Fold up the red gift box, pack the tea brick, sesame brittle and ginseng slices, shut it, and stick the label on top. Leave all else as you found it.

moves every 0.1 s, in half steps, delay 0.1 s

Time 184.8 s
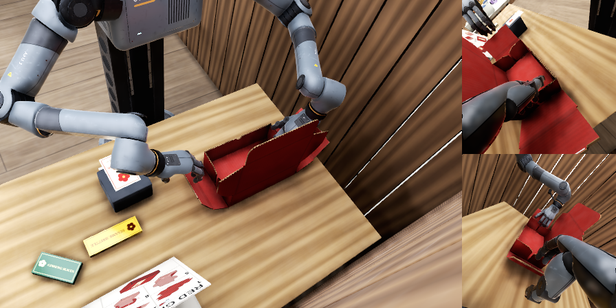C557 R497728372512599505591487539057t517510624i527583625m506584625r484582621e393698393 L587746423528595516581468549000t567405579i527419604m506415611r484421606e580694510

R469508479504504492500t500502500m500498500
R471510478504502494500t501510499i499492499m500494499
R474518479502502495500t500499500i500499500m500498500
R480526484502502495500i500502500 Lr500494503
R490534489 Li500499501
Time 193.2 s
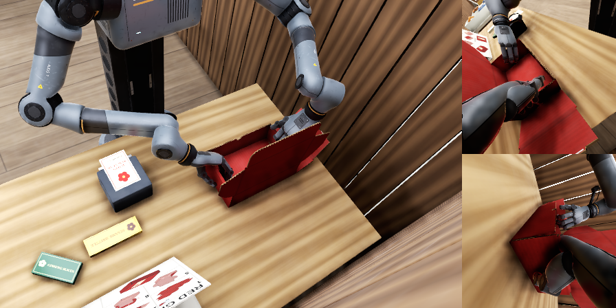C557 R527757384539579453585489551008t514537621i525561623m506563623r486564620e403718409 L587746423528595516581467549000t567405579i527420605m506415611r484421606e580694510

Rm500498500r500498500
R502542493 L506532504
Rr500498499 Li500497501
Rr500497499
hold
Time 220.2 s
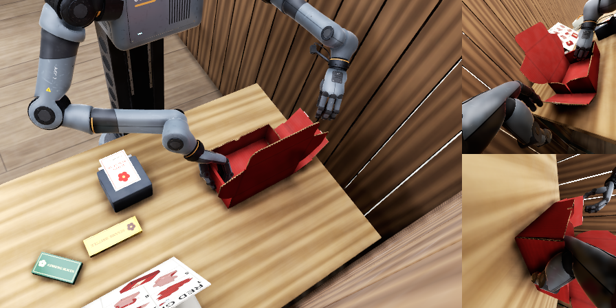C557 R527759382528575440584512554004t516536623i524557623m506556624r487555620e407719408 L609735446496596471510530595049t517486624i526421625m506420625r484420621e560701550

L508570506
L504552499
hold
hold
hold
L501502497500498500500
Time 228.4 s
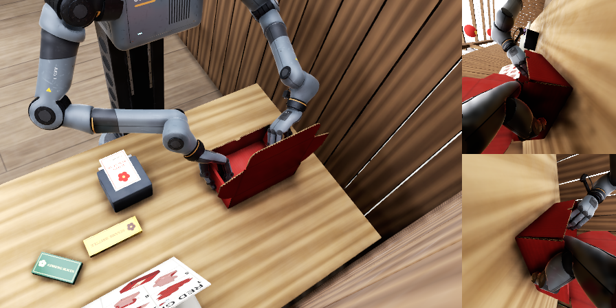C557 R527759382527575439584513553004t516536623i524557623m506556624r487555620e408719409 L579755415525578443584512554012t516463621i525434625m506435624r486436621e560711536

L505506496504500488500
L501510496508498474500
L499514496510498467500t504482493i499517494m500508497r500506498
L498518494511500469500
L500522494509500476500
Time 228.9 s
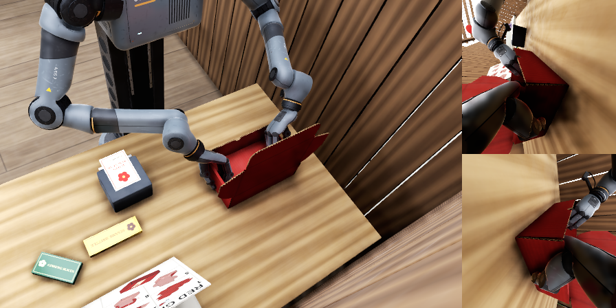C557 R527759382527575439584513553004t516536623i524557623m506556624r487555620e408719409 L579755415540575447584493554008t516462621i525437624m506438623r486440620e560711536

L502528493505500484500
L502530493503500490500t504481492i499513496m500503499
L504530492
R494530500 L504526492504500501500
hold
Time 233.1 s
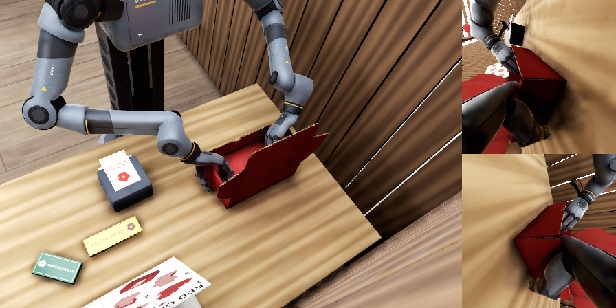C557 R525758382531579448584502554043t517518623i527580624m506574624r485574621e404717407 L579756414535578448585497553048t517484623i527420625m506420624r485423621e563709534

R500428500523500511500t500483500i501515500m500519501r498519500 L497426503521500518500t500515501i502484500m500482500r499484500
R501424502529498518500t500486500m500515500r499516499 L499424503527500518500t500512500m500489500r499487499
R501436502532500519500t500491500i500499502 L499438503532500519500r499491499
R499442503534500520500 L501444502534500520500
R499448503532500519500 L499448503532500519500t500501500
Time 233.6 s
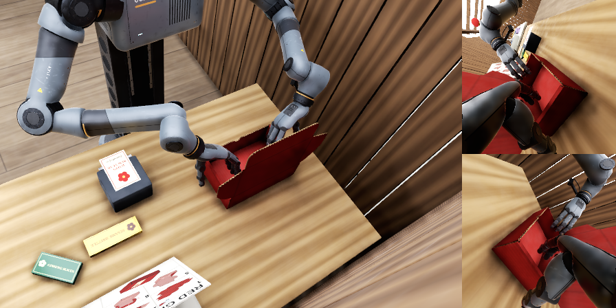C557 R525743383523591465584500554086t517496624i528600624m506597625r483597621e408710396 L578741415523591464585500553086t517504624i528402625m506401624r483403621e571703529

R499466503521500512500 L499466503519500513500
R501488502508500506500
hold
R501500502 L500500500
hold
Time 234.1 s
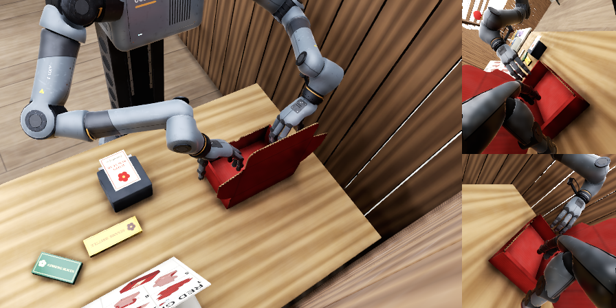C557 R524736384513597479584500554087t517495624i528599625m506599624r483598621e412705390 L578734416514597478585500553087t517505623i528402625m506401624r483401621e576699522

hold
R498502501 L498502501
R495500504 L497500503
hold
hold
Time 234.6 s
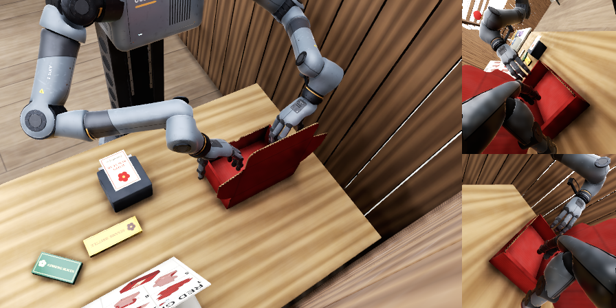C557 R524736384513597479584500554087t517495624i528599625m506599624r483598621e412705391 L577734416514597478585500553087t517505623i528402625m506401624r483401621e576699523

hold
R476494485501516497500t500499500i500501500m500502500r500502500 L531496528508490506500
R452486470503530497500t500495499i500503500m500506500r500505500e449506524 L561492555517480513500
R439482464503536497500i500503500r500505500 L574488568520476514500
R439482464501536497500i500503499 L574488568518476515500
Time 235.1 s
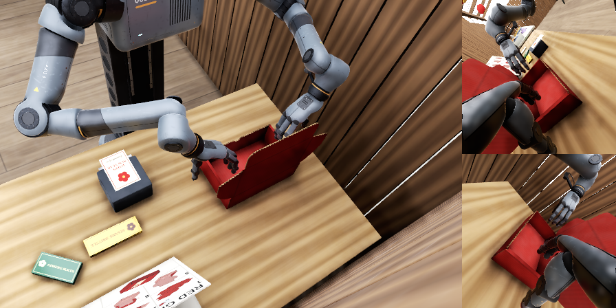C557 R519734381512597479589498545091t516493623i528600625m506601624r483601621e406706393 L584733422511598484581501559087t517505624i528402625m506401624r483401621e576697526

R441484463501538497500 L575490565518476515500
R443484462503538497500 L571490560518478515500
R443484462503536497500 L545494538513486508500
R442484465501536497500
R442484465501536496500 L500500500
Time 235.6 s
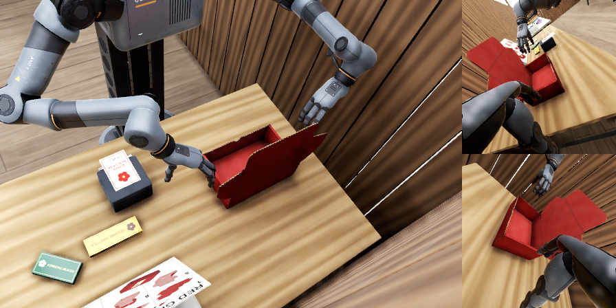C557 R501729370508597478599494508095t516490623i528599626m506604624r482604621e389705402 L601731439499600500568500574087t517505624i528402625m506401624r483401621e578691531

R440486461501538496500
R442492461503536497500 L500500500
R444498460503536497500
R443502458501538497500
R443506458501538497500
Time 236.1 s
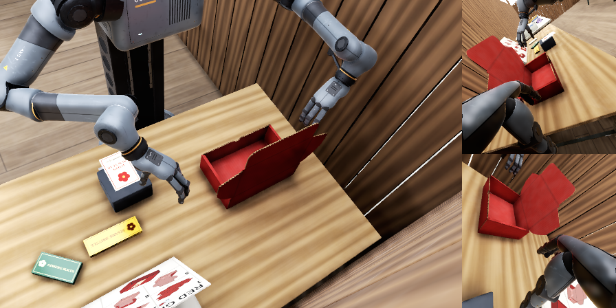C557 R486727359504597478596490473095t516490623i528599626m506604624r482604621e381705411 L601731439500600501568500574087t517505624i528402625m506401624r483401621e578691531

R443508458503536497500
R443510458503536497500
R443510456501536497500e497516528
R445510455501538497500
R445510455501538497500
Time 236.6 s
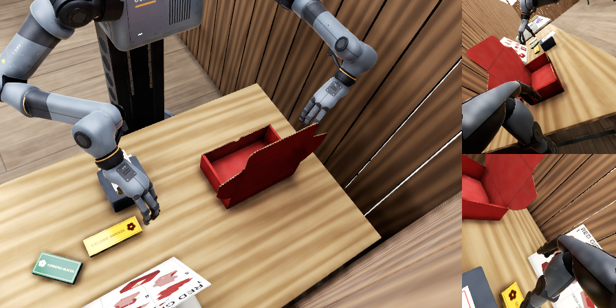C557 R472729349500598480583488445095t516490623i528599626m506604624r482604621e378708418 L601731439500600501568500573087t517505624i528402625m506401624r483401621e578691531

R445508455501536497500
R443510456503536497500
R443508458503538497500
R443508458501538497500
R445508457501536497500
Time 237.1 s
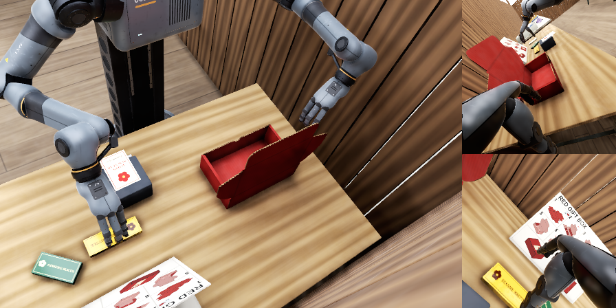C557 R457731337497599483559488420095t516490623i528599626m506604624r482604621e379711422 L601731438500600501568500573087t517505624i528402625m506401624r483401621e578691531

R445508455501536497500
R443508456503538497500
R443508456503538497500
R443510456501536496500
R445508455501536496500
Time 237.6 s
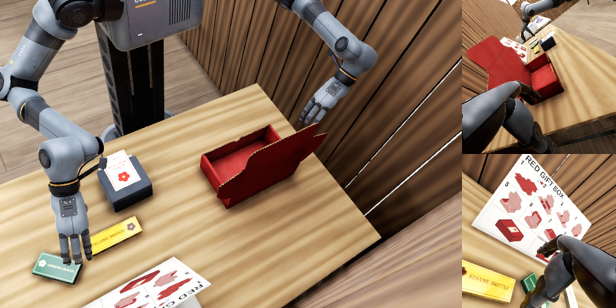C557 R441734325495599488527489404095t516490623i528599626m506604624r482604621e383714422 L601731438500600501568500573087t517505624i528402625m506401624r483401621e578691531

R443508456501538497500
R443508456501538497500
R445510457503536497500
R443508456503536497500
R443508456501536497500e516494471
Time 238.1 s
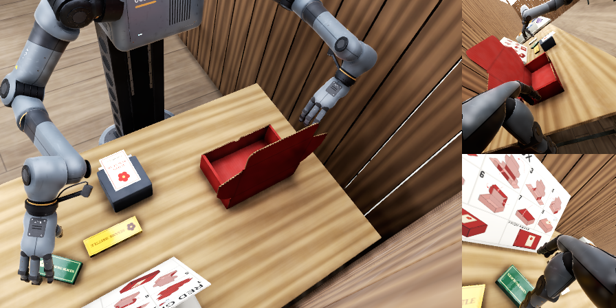C557 R425737312495600492490492401095t516490623i528599626m506604624r482604621e389715417 L601731438500600501568500573087t517505624i528402625m506401624r483401621e578691531

R443508456501538497500e515492470
R443508456501538497500
R443508456501536497500
R443508456501536497500
R443508458501538497500
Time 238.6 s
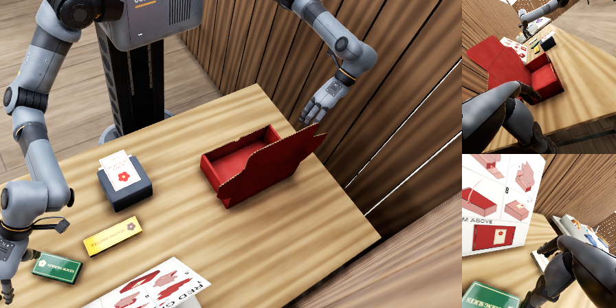C557 R411739302496600496459494409095t516490623i528599626m506604624r482604621e393714409 L601731438500600501568500573087t517505624i528402625m506401624r483401621e578691531

R443508458502538495500
R443508456502536495500
R443508456501536497500
R443508456501536497500
R446508459501534497500
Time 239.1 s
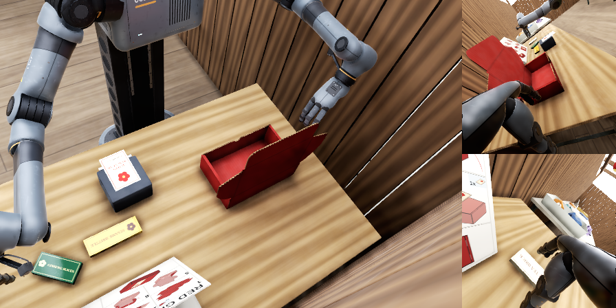C557 R396741290499600499431499428095t516490623i528599626m506604624r482604621e400708397 L601731438500600501568500573087t517505624i528402625m506401624r483401621e578691531

R466504476500522500500
hold
hold
R500498500
hold
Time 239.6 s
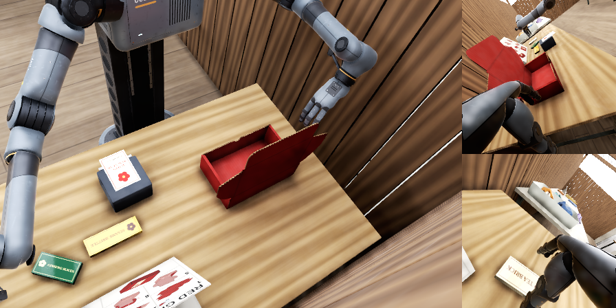C557 R389742284500600500420500440095t516490623i528599626m506604624r482604621e405702390 L601731438500600501568500573087t517505624i528402625m506401624r483401621e578691531

hold
hold
hold
L501498502
hold
hold
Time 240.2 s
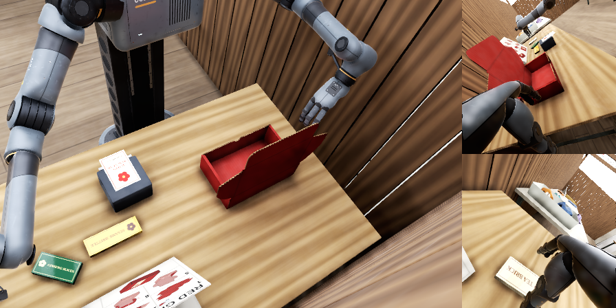C557 R389742284500600500420500440095t516490623i528599626m506604624r482604621e405702390 L601731439500600501568500573087t517505624i528402625m506401624r483401621e578691531

hold
R501530497t500509501i500498499m500494500r501493500
R502560493t500514501i499492499m500488500r501488500
R502574493t500514500m500487500r501487500
R501570496t500511500i499491499m500488500r501487500
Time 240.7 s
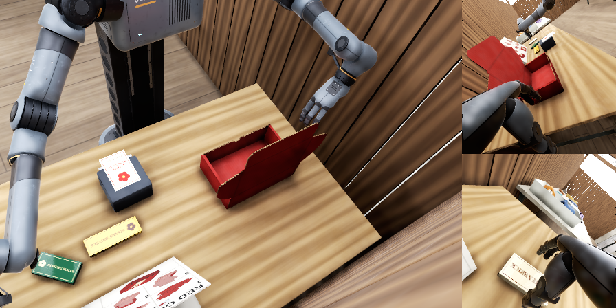C557 R389750283500600500420500440077t517501624i528593625m506596624r483594621e406702389 L601731439500600501568500573087t517505624i528402625m506401624r483401621e578691531

R500552500t500511500i499489500m500488500r501487500
R501530502t500507500i499488500m500488500r501488500
R501514502t500506500i500495500m500494500r500495500
R501510502t500499500i500501500m500501500r500500501
R500508500t501511499i500496500m500499500r500499500
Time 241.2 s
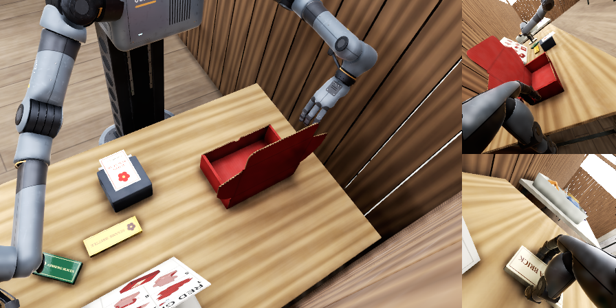C557 R389760283500600500420499440055t517510624i527582625m506582624r484581621e410702388 L601731439500600500568500573087t517505624i528402625m506401624r483401621e578691531

Rt502522497i499488499m500495499r500497500
Rt502530495i499483498m500491499r500496499
Rr500495499
Rt502530494i499482497m500490498
Rt502529494i499483497
Rt502528495i499484498
Rt502527495m500492499r500496500
R500500500500500500500i499485498
Rt502525495i499486498
Rt502525496
Rt502524496i499487498m500493499
R500492500
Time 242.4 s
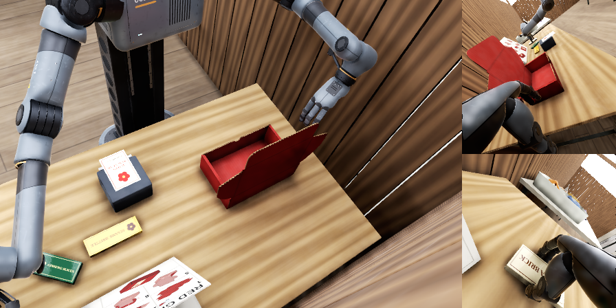C557 R389761283500600500420500440052t517512624i527581625m506581625r484581621e410702388 L601731439500600501568500573087t517505624i528402625m506401624r483401621e578691531

R500480500t502523497r500497500
R500458500
R499440503
R498424501
R500420500e480486498
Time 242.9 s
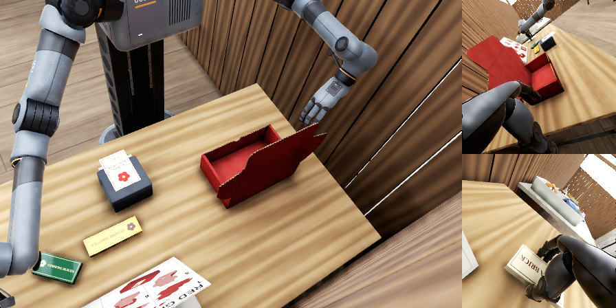C557 R389751283500600500420500440053t517512624i527581624m506581625r484581621e408702389 L601731439500600501568500573087t517505624i528402625m506401624r483401621e578691531

R500448500
R500482500
hold
hold
R532488531500490500500
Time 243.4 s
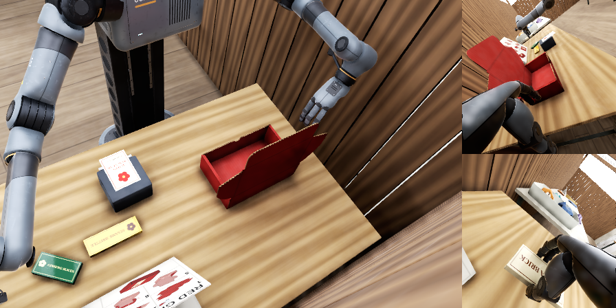C557 R389742283500600500420500440053t517512624i527581624m506581625r484581621e405700389 L601731439500600501568500573087t517505624i528402625m506401624r483401621e578691531

R564474563500482500500
R575470578500478500500
R575470578500478500500
R577474577502476499500e484536552
R578474575502476499500e486528545
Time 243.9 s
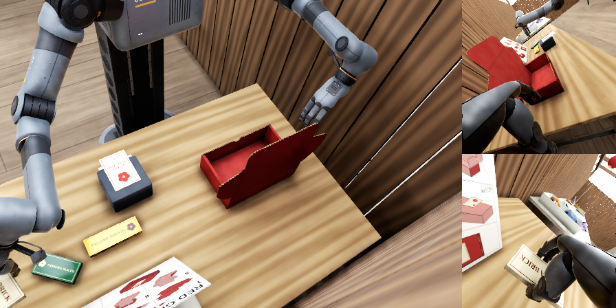C557 R405736300500600499431499428053t517512624i527581624m506581625r484581621e400711402 L601731439500600501568500573087t517505624i528402625m506401624r483401621e578691531

R576472575502478499500
R577472577502478499500
R577472577502476499500
R579472577502476499500
R578472575503476501500e501512523
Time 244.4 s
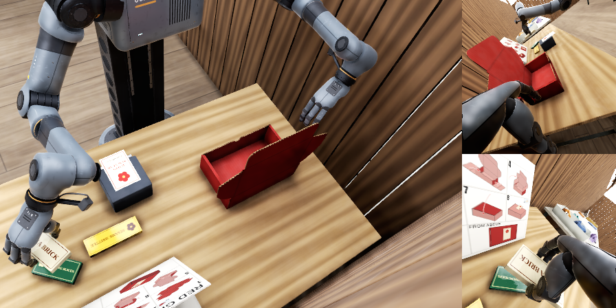C557 R426729320500600499448499414053t517512624i527581624m506581625r484581621e398718413 L601731439500600501568500573087t517505624i528402625m506401624r483401621e578691531

R578474575503478501500e503510516
R576474575502478499500e507510514
R577472577502476499500e512510511
R579472577502476499500e515508506
R578474575502476499500
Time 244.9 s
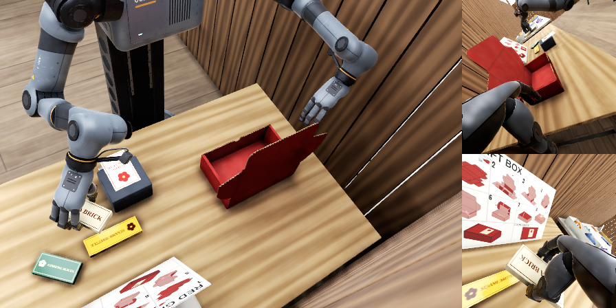C557 R446722340500600499467499405053t517512624i527581624m506581625r484581621e399722418 L601731439500600501568500573087t517505624i528402625m506401624r483401621e578691531

R582476573502476499500
R583482571502478499500
R591494562502478499500
R597506554502476499500e533504486
R599516549502476499500e535502486
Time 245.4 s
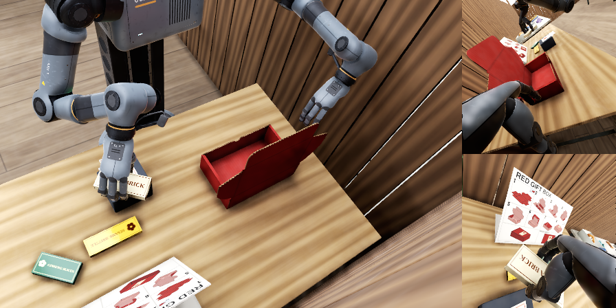C557 R468718359500600499488499401053t517512624i527581624m506581625r484581621e406724418 L601731439500600501568500573087t517505624i528402625m506401624r483401621e578691531

R598520547502476499500
R598520545502476499500
R600518546501478497500
R600520546501478497500
R598520547502476499500
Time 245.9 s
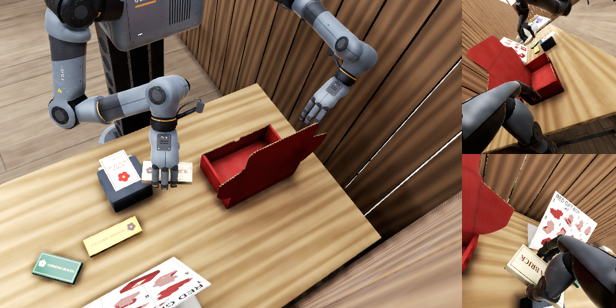C557 R497723373500600500511500401053t517512624i527581624m506581625r484581621e421725415 L601731439500600501568500573087t517505624i528402625m506401624r483401621e578691531

R598520545500476500500e551496489
R600520544499478498500e551494489
R598520545501478497500e555494494
R598518545501478497500
R598518545499476498500e558488495
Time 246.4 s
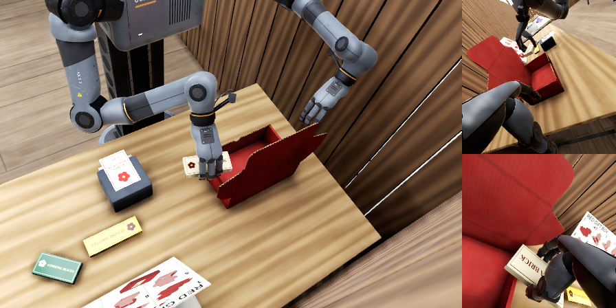C557 R523729385500600500532500405053t517512624i527581624m506581625r484581621e436723413 L601731439500600501568500573087t517505624i528402625m506401624r483401621e578691531

R598518547499476498500e554476477
R598520547502476499500e553466463
R595524544502478499500e553456452
R580542536501482497500e539464466
R562566526501486497500e524474477
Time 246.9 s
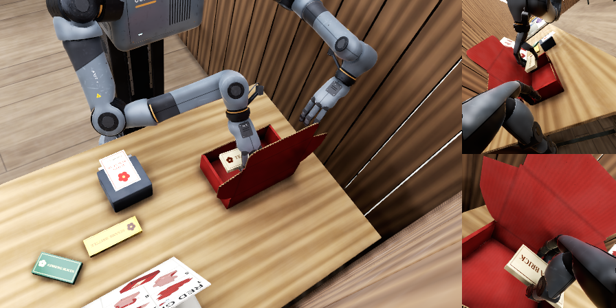C557 R547734396499600500549500413053t517512624i527581624m506581625r484581621e448716406 L601731439500600501568500573087t517505624i528402625m506401624r483401621e578691531

R533590516e504488486
R508598504e489504498
R497578499
R497550499
R499528498
